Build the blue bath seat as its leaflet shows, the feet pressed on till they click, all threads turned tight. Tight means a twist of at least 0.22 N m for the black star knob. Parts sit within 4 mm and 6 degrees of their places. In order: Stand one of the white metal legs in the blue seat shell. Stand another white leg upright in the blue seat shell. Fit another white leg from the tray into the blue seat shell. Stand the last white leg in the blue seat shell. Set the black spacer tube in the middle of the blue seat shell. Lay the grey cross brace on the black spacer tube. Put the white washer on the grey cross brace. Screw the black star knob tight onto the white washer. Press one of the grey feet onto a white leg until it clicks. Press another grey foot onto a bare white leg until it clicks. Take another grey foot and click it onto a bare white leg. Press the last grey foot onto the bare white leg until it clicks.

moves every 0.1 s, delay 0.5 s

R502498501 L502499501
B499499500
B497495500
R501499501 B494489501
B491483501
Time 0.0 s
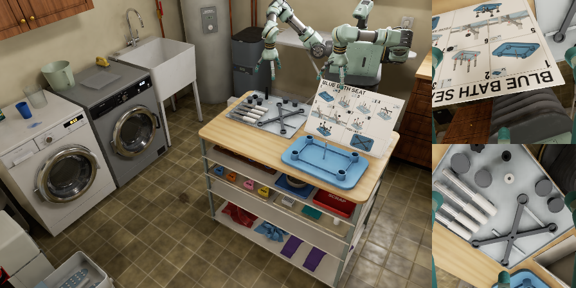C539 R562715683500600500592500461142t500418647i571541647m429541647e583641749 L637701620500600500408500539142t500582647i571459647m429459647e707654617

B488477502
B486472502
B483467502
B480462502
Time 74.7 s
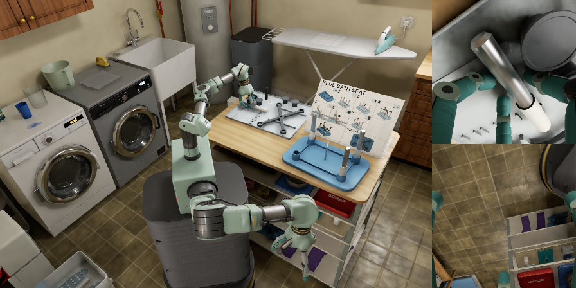C539 R548744400500600500487500599142t500418647i571541647m429541647e481671384 L530769679516598488561500579033t500534647i517490646m483490647e462723647

Lt500479497i488507497
Lt500475493i487511495m509508497
Lt500474491i488515493m512513494
Lt500473490m512516493
Li491516492m511517492
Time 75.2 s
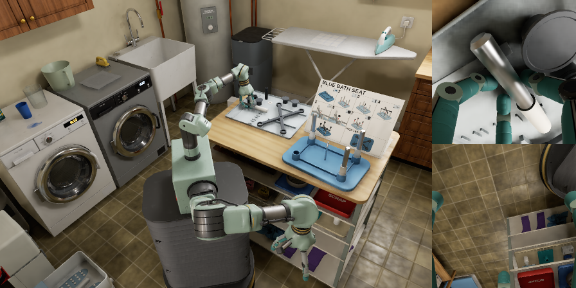C539 R548744400500600500487500599142t500418647i571541647m429541647e481671384 L530769679516598488561500579021t500527648i512492646m488492647e462723647

Lm510516492
Li492516493
hold
hold
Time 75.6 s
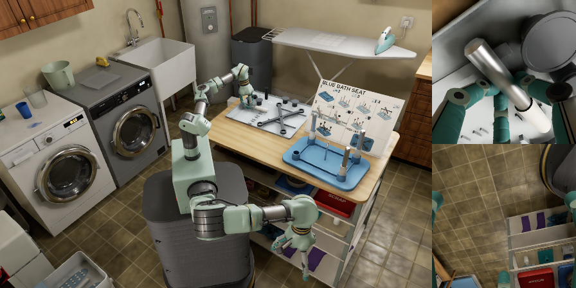C539 R548744400500600500487500599142t500418647i571541647m429541647e481671384 L530769679517598488561500579015t500522650i506490647m492491649e462723647

L499490498
L499480497
L502472491502502499500
L504470483505505497500
L508470469509509495500
L511471457512512493500
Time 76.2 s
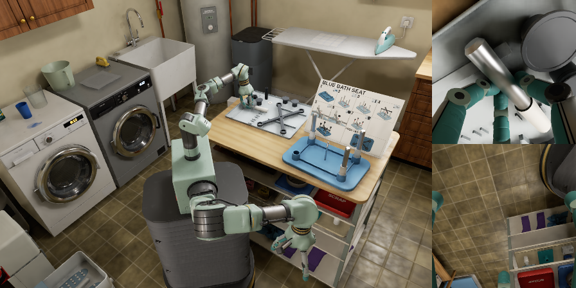C539 R548744400500600500487500599142t500418647i571541647m429541647e481671384 L530769679516598488561500579015t500522651i506490648m492491649e462723647

L515471448515515492500
L516472443516516491500e490496500
L518473439517516492500e498492499
L518474436517516492500
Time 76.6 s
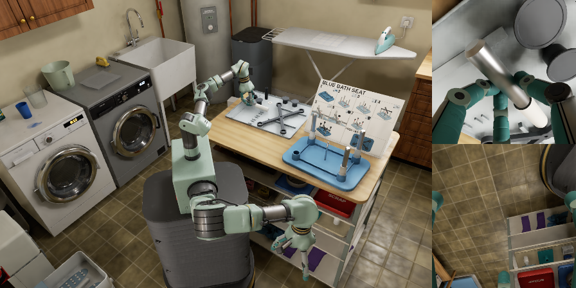C539 R548744400500600500487500599142t500418647i571541647m429541647e481671384 L531761674518598491564495577014t500522651i506490648m493491649e461721647

L519475434517515493500
L519476434517515494500
L519478434518515495500
L519479433518515496500
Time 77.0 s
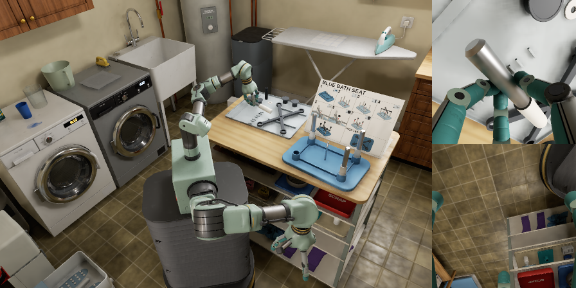C539 R548744400500600500487500599142t500418647i571541647m429541647e481671384 L537752658526596505575477562014t500522651i506490648m493491649e457721648

L519480433518514496500e535462484
L520480433518514496500
L520481433519514497500
L520482433519513498500
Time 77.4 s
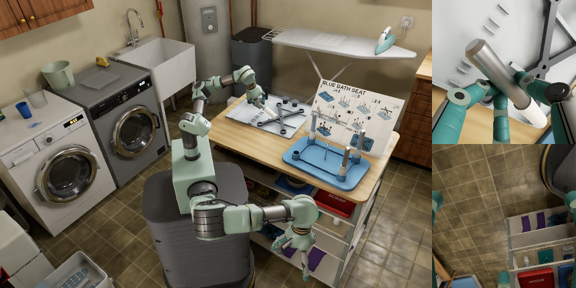C539 R548744400500600500487500599142t500418647i571541647m429541647e481671384 L544745640533593517581463546014t500522651i506490648m493491649e460717647

L520483433520513499500
L519483433521513499500
L519485434521513500500
L519486436521512500500
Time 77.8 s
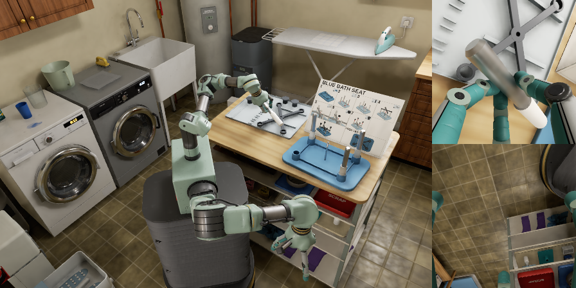C539 R548744400500600500487500599142t500418647i571541647m429541647e481671384 L552738617541585532585451521014t500522651i506490648m493490649e474703641

L518487438522511501500
L518488441522511501500
L516489444522510502500
L515490447522510502500
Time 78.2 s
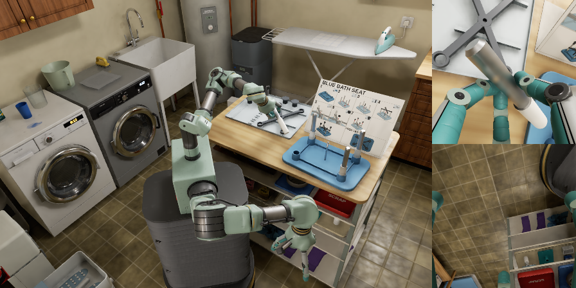C539 R548745400500600500487500599142t500418647i571541647m429541647e481671384 L559733596547576545586449496014t500522651i506490648m493490649e491688627

L514491451523509503500
L513493454523508503500
L512494459523507504500
L511495463523507504500
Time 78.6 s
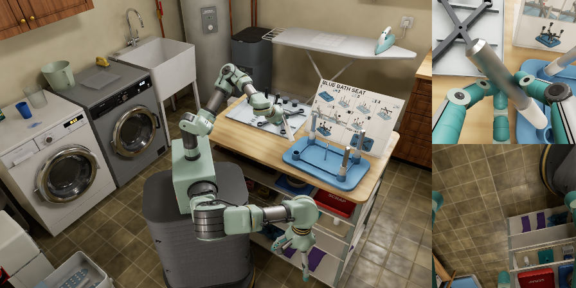C539 R548745400500600500487500599142t500418647i571541647m429541647e481671384 L565729579551566555585454476014t500522651i506490648m493490649e502678611

L509497468523506505500
L507498473523506505500
L506499479522505505500
L504499484521504505500
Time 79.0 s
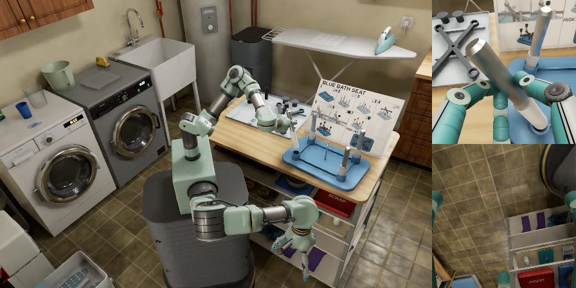C539 R548745400500600500487500599142t500418647i571541647m429541647e481671384 L571727563554553565584466458014t500522651i506490648m493490649e511670587

L503500489516503504500
L501500493512502503500
L500500496507501502500
hold
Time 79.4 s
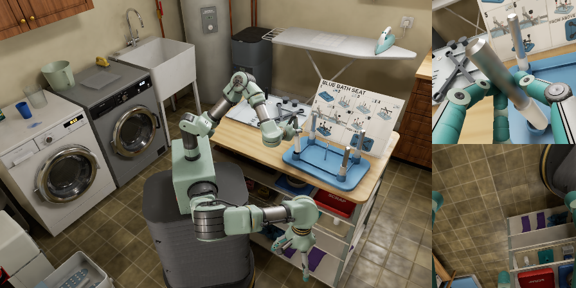C539 R548745400500600500487500599142t500418647i571541647m429541647e481671384 L575725552557537574582486444014t500522651i506490648m493491649e515666562

L499499499502500500500
L499499500501500500500
hold
hold
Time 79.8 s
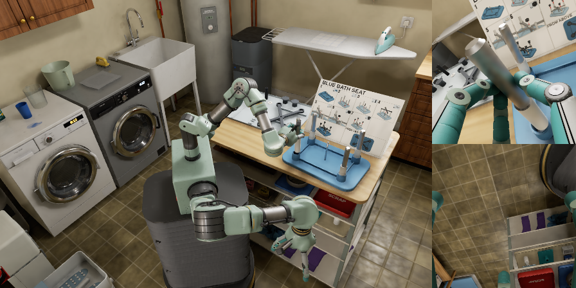C539 R548745400500600500487500599142t500418647i571541647m429541647e481671384 L576726549557528577581498441014t500522651i506490648m493491649e515666554

hold
hold
L498499502
L498499503
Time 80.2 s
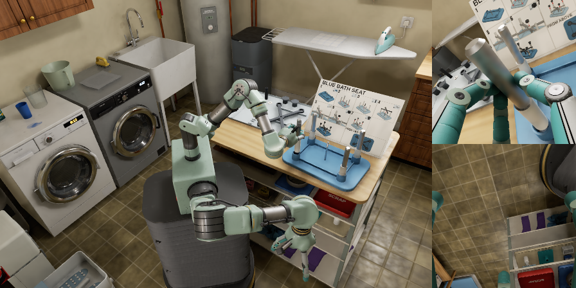C539 R548745400500600500487500599142t500418647i571541647m429541647e481671384 L576726548557526578581500441014t500522651i506490648m493491649e516667551

hold
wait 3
L499503501501500500500
L499507500502500501500
L498509500503500501500
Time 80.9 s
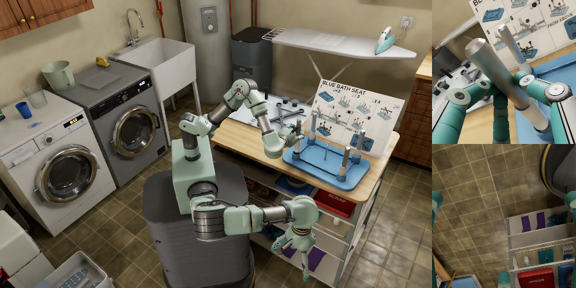C539 R548745400500600500487500599142t500418647i571541647m429541647e481671384 L576726549557526578581500441014t500522651i506490648m493491649e516667552

L498508500
L498507501
L499506501
hold
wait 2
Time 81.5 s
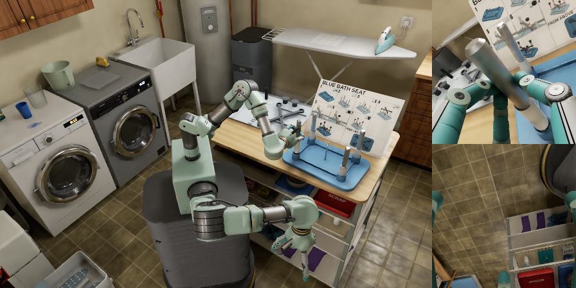C539 R548745400500600500487500599142t500418647i571541647m429541647e481671384 L576728549557525578581502441014t500522651i506490648m493491649e516668551

hold
L499507501
L499514501
L498519501
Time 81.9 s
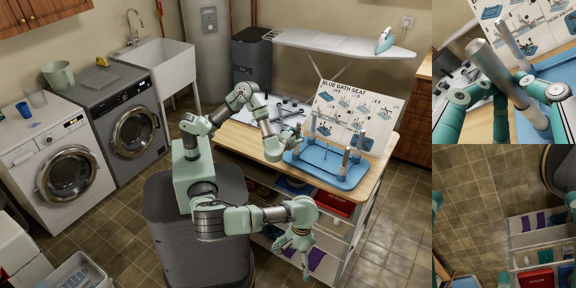C539 R548745400500600500487500599142t500418647i571541647m429541647e481671384 L576730549557524579581503441014t500522651i506490648m493491649e518669549

L498519501
L498516501
L499511501
L499506501
hold
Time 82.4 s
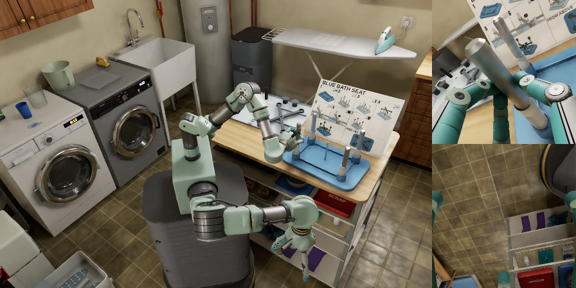C539 R548745400500600500487500599142t500418647i571541647m429541647e481671384 L576732549557524579581503441014t500522651i506490648m493491649e519670549

hold
hold
Lt500508498i510494499m490494499
Lt500512495
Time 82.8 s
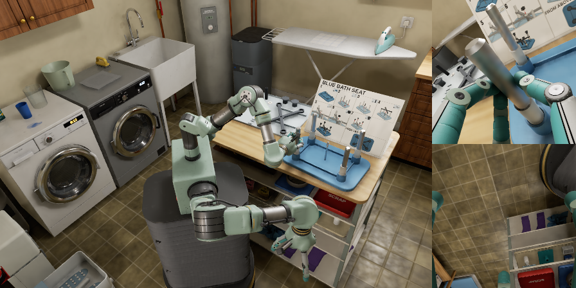C539 R548745400500600500487500599142t500418647i571541647m429541647e481671384 L576738549557524579581503441014t500522651i506490648m493491649e522673548

Lt500512495i510494499m490495499
Lt500517497i512494500m487494500
Lt500510500i512497500m489497500
Lt500502501i509500501m492499500
Lt500496501m496501500
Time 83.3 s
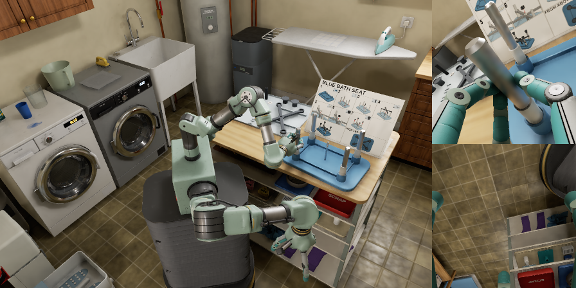C539 R548745400500600500487500599142t500418647i571541647m429541647e481671384 L576739549557524579581502441016t500523650i507490647m492490648e522674548

Li501502500
Lt500497500
hold
hold
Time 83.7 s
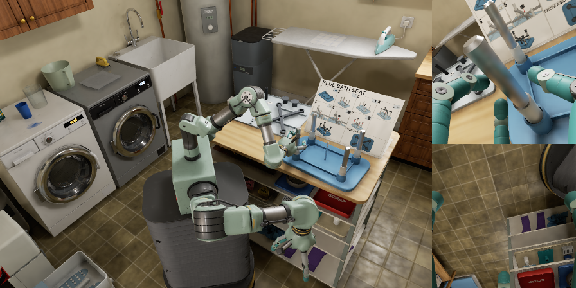C539 R548745400500600500487500599142t500418647i571541647m429541647e481671384 L576739549557524579581503441048t500541646i522483646m478483647e522674548

hold
hold
hold
hold
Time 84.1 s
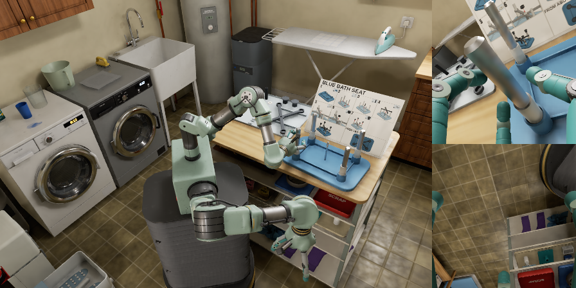C539 R548745400500600500487500599142t500418647i571541647m429541647e481671384 L576739549557524579581503441049t500537647i526485647m474484647e522674548

R499498501 L499498501
R499494501e502496501 L499494501e502498501
R499487501e502490501 L499488501e502492501
R499479501e502482501 L499480501e502483501
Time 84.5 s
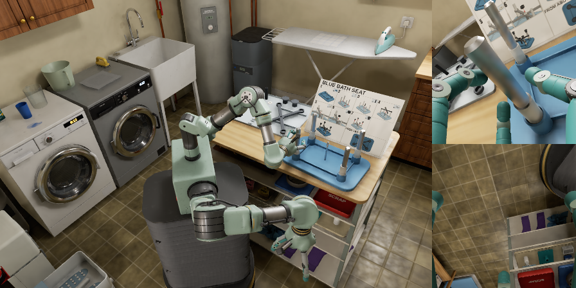C539 R548745400500600500487500599142t500418647i571541647m429541647e481671384 L576739549557524579581503441048t500536647i526485647m474484647e522674548

R498471501e502475501 L498473501e500476500
R498467501e502471501 L498467501e499471500
R498466501e502470501 L498466501e499470500
R499467501e503471501 L499467501e500471500
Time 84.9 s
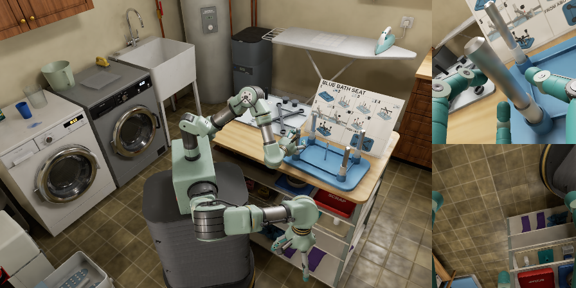C539 R548744400500600500487500599142t500418647i571541647m429541647e481670384 L576738549557524579581503441048t500536647i526485647m474484647e522673548

R499470501e503472500 L499471501e501473499
R499470501e503472500 L499470501e501473499
R499470501e503472500 L499471501e501473499
R499470501e503473500 L499471501e501473499
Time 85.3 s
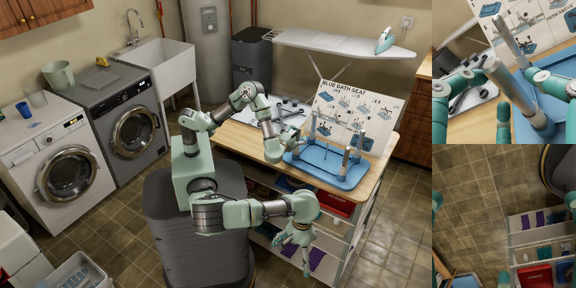C539 R548737400500600500487500599142t500418647i571541647m429541647e480664385 L576731549557524579581502441048t500536647i526485647m474484647e522667548

R499471501e503473500 L499472501e502475499
R499472501e503474500 L499472501e502475499
R499473501e503474499 L499473501e502475499
R498472501e503474499 L499472501e502474499
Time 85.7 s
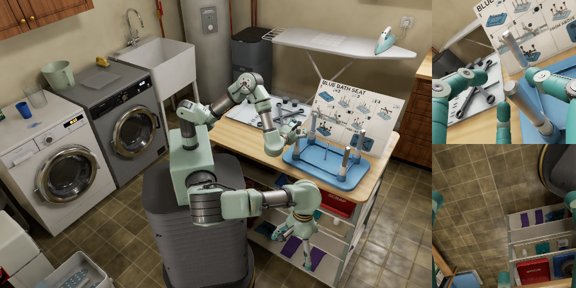C539 R548727400500600500487500599142t500418647i571541647m429541647e480654385 L576721549557524579581502441048t500536647i526485647m474484647e521657549

R498473501e503473499 L498473501e502475499
R498476501e504475498 L498476501e504477498
R499483501e504481498 L498483501e504483498
R499490501
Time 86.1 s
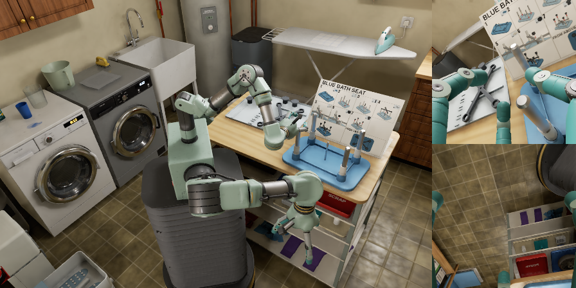C539 R548718400500600500487500599142t500418647i571541647m429541647e480645385 L576712549557524579581503441048t500536647i526485647m474484647e521648549

hold
hold
hold
hold
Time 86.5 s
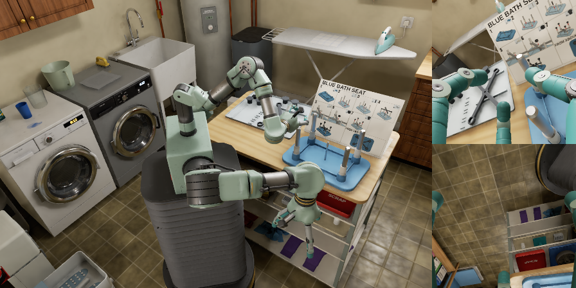C539 R548709400500600500487500599142t500418647i571541647m429541647e481635384 L576703549557524579581503441048t500536647i526485647m474484647e522638548

B501502497
B505511484
B511524466
B516532454
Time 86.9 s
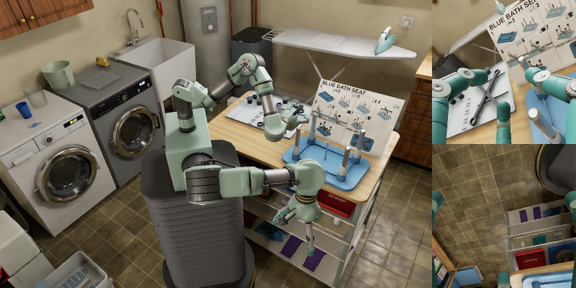C539 R548708400500600500487500599142t500418647i571541647m429541647e481634384 L576702549557524579581503441048t500536647i526485647m474484647e522637548

B516532455
B511523468
L498498496500500500500
hold
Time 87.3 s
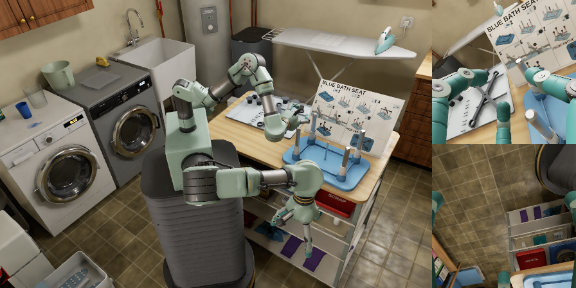C539 R545708398500600501492499600142t500418647i571541647m429541647e477634388 L579701546561524576578503437048t500536647i526485647m474484647e526637550

hold
L497497496
hold
hold
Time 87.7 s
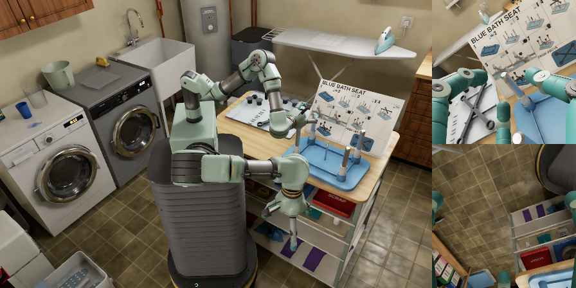C539 R539707404499600499501501600142t500418647i571541647m429541647e470634396 L588703548567525570572502430048t500536647i526485647m474484647e533637553

hold
hold
hold
hold
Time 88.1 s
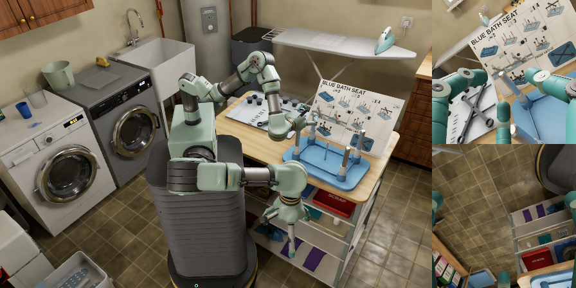C539 R538708400500600501501499600142t500418647i571541647m429541647e469634395 L586701544567524570572503430048t500536647i526485647m474484647e533637552

hold
hold
hold
L497501514496499500500t500498500i499501500m503502499
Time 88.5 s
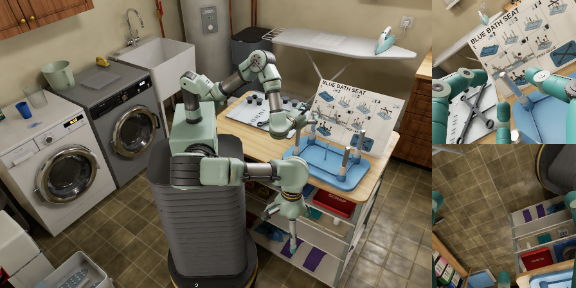C539 R539707402500600500501500600142t500418647i571541647m429541647e470634396 L587702546567525570572502430048t500536647i526485647m474484647e533637553

L495503525491498500500t500495500i498502500
L493506543485496500500t500495500
L491508556481495499500t500495500m501501500
L490511566478494499500t500499500i499500500
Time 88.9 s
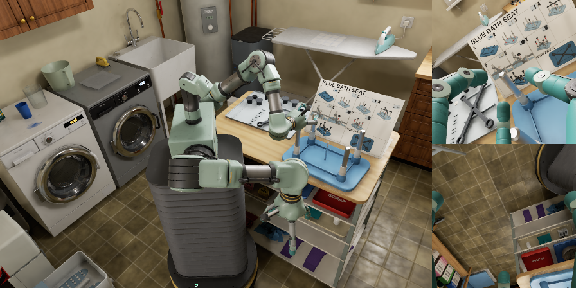C539 R538707401500600500501500600142t500418647i571541647m429541647e469634396 L586702545567525570572502430048t500536647i526485647m474484647e533637552

L489512570477493500500t500493498i490505497m509506497
L489513571478492500500t500497500i499500500m500501500
L488513571478491500500t500493498i493504497m507504497
L489514570479491500500t500501501i504498501m496497501e478525596
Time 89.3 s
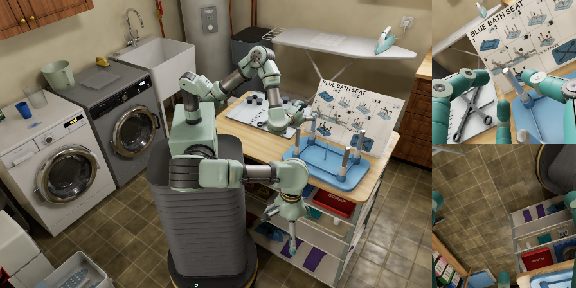C539 R539707401500600500501500600142t500418647i571541647m429541647e469634396 L585704556565533568574493433041t500531647i524487647m477486646e535636567

L489515570479490501500
L489516570480490501500m495497502
L489516571480489501500
L489516570481489502500
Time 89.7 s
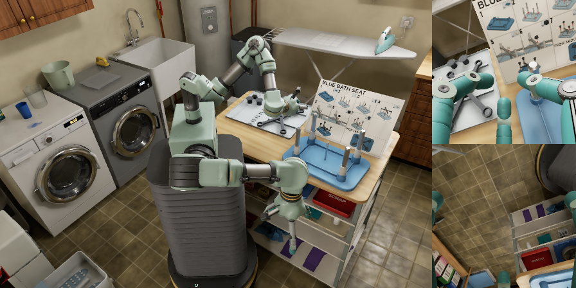C539 R539707402500600500501500600142t500418647i571541647m429541647e469634396 L582708575561547564578479441032t500526646i520488646m480489645e534637589

L489517570481489502500
L489517570482488502500
L489518570482488502500
L489518569482487503500e452555544
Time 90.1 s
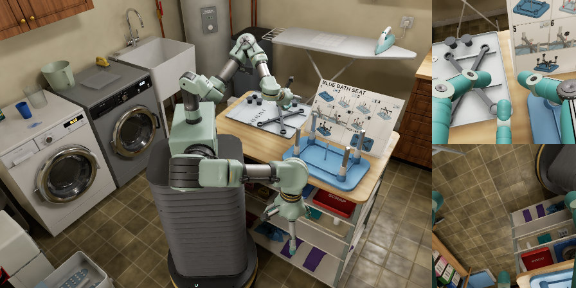C539 R539707402500600500501500600142t500418647i571541647m429541647e469634396 L577714600553563556584466459037t500527647i523487646m477487646e521649626

R499499500 L489518569483487503500e456556536
L490519569483486504500e461553528
L489519570484486504500e465543520
L489519569484486504500
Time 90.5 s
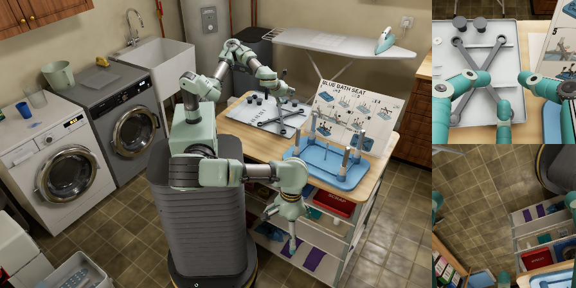C539 R538707402500600500501500600142t500418647i571541647m429541647e469634396 L574720622545575548589461477037t500527647i523487646m477487647e503664648

L489519569485486505500
L489519569485485505500
L490520569486484506500
L490520568486484506500
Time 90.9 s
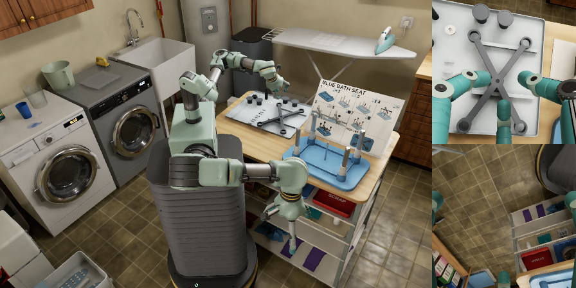C539 R539707402500600500501500600142t500418647i571541647m429541647e470634395 L570726641536585539592462496037t500527647i523487646m477487647e492677656

L490520567486484507500
L490520567487483507500
L490519565488483507500
L491517558489485507500
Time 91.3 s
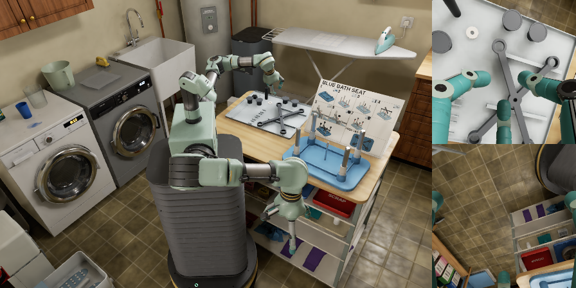C539 R538707402500600500501500600142t500418647i571541647m429541647e470634395 L567733663526592528593468517037t500527647i523487646m477487647e483687660

L492514550491487506500
L494511540493489505500
L495508530496491504500
L496504520497494502500
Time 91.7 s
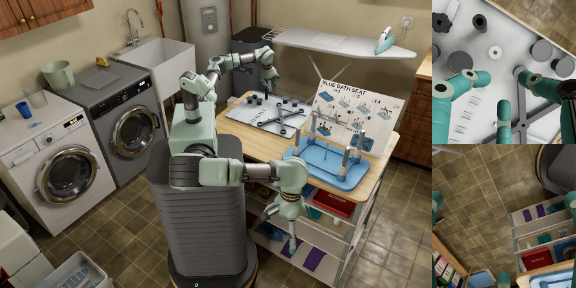C539 R539707402500600500501500600142t500418647i571541647m429541647e470634396 L563740685515598516590480538037t500527647i523487646m477487647e485688660

hold
L498499504
hold
hold
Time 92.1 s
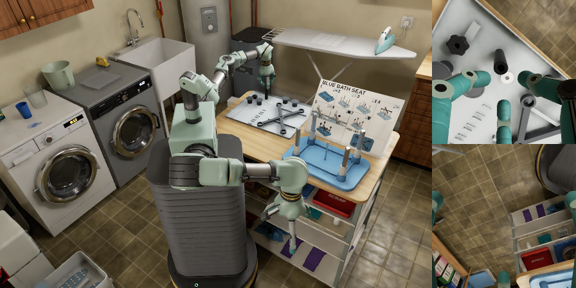C539 R539707402500600500501500600142t500418647i571541647m429541647e470634396 L560746700506600507585492552037t500527647i523487646m477487647e498686656

hold
hold
hold
hold
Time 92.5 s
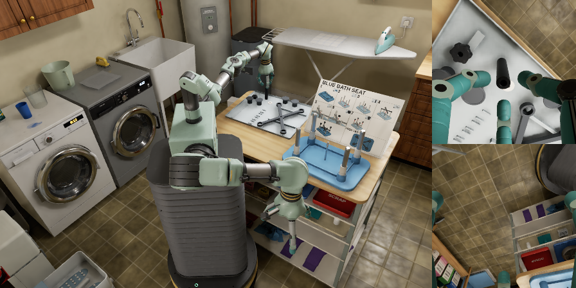C539 R538707402500600500501500600142t500418647i571541647m429541647e469634396 L560747704504600505583494556037t500527647i523487646m477487647e507687652

L498498497
L498497497
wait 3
L499505497501500500500
L500512495
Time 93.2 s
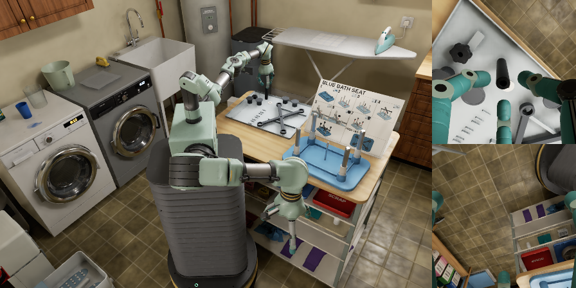C539 R539707402500600500501500600142t500418647i571541647m429541647e469634396 L560747704504600505583494556037t500527647i523487646m477487647e506687653

L500518495
L499519496
L499517498
L498514499
L499508499500500500500
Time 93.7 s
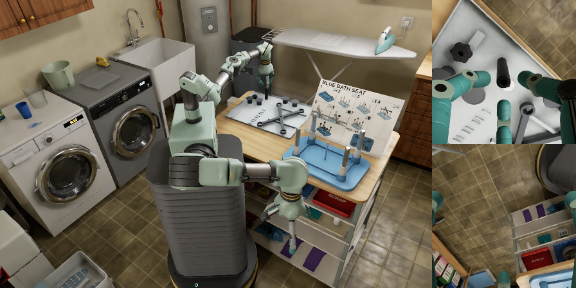C539 R539707402500600500501500600142t500418647i571541647m429541647e469634396 L560747704504600506583493556037t500527647i523487646m477487647e505688653

hold
hold
hold
Lt500496500i497502500m504502500
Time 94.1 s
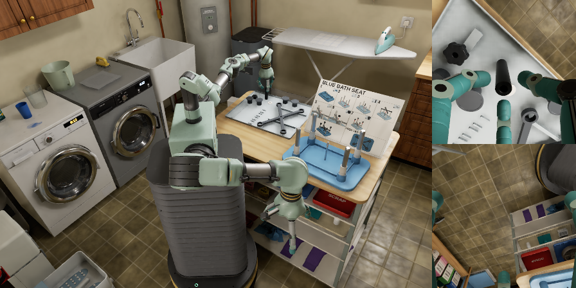C539 R539707402500600500501500600142t500418647i571541647m429541647e469634396 L560754703504600506583493556037t500527647i523487646m477487647e504690654

Lt500488500i490506500m510506500
Lt500488500m510506500
hold
Lt500495498i494503497m507504497
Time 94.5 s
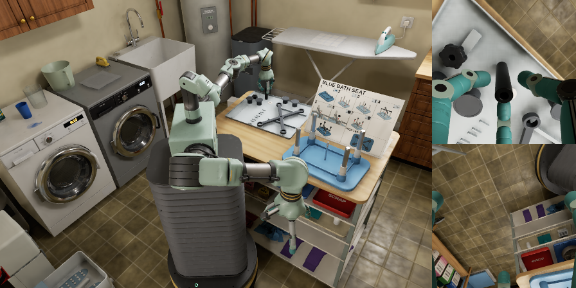C539 R539707402500600500501500600142t500418647i571541647m429541647e469634396 L560756703504600506583493556037t500527647i523487646m477487647e504691654

Lt500490495i487507493m513508493
Lt500484491i481511487m519511487
Li481511488m519511488
L499497499
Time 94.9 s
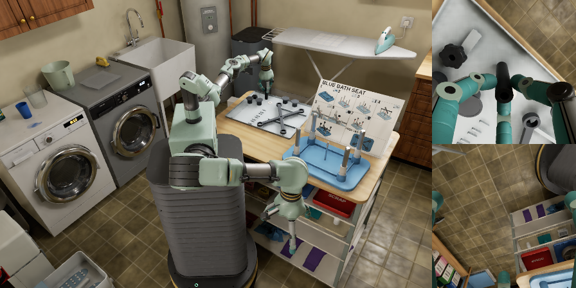C539 R539707402500600500501500600142t500418647i571541647m429541647e469634396 L560756703504600506583493556018t500516647i515491647m485491647e504691654

L498488499m518510489
L499478498
L500471494
L502468487
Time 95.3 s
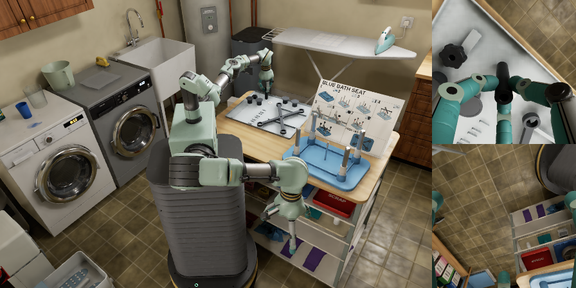C539 R539707402500600500501500600142t500418647i571541647m429541647e469634396 L560756703504600506583493556013t500514646i513492646m487493646e504691654

L506469473
L510469459
L514468448
L516467442
